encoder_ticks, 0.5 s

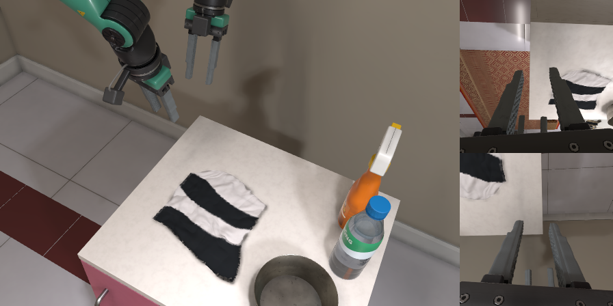R joints -21 -7 60 21 -47 -75, 164 -65 878, 4 30 -95, -99 14 0, 36. L joints -21 -7 60 21 -47 -75, 165 67 878, 4 -30 -95, 99 14 0, 36. Torso joints 586. Base. Camera 537 -568 1451, -27 61 -74, 88 47 7
1806,1971,2734,2292,1514,1199,36,1807,1969,2735,2291,1518,1200,36,586,0,0,2048

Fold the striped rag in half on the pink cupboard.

1806,1971,2734,2293,1514,1199,36,1807,1969,2736,2290,1517,1201,36,586,102,-93,2045
